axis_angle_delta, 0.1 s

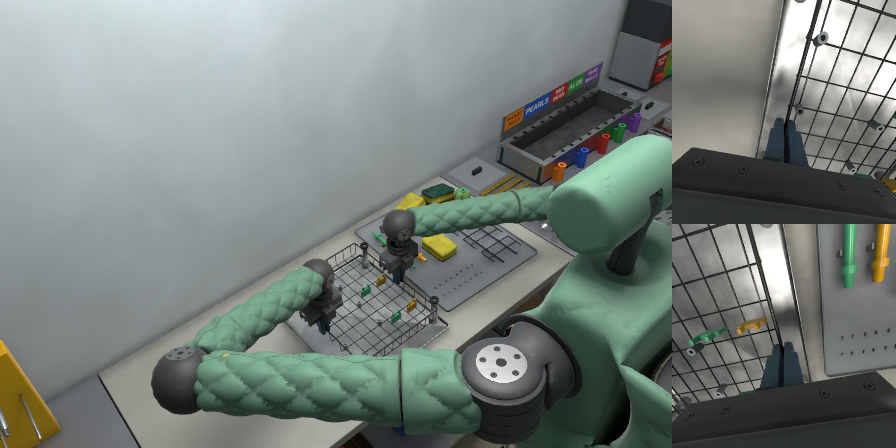R 677 -85 892, 0 -1 -100, 1 -100 1, 4. L 674 191 890, 0 -2 -100, 1 -100 2, 4. Base. Camera -216 740 2171, 62 -43 -66, -61 -79 -6

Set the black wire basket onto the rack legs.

right position: 0.0 0.0 -0.5; rotation: 0.06 0.79 -0.60 0.1; gripper: 0.0
left position: 0.0 0.0 -0.5; rotation: 0.37 -0.89 0.26 0.2; gripper: 0.0
base: 0.0 0.0 0.0
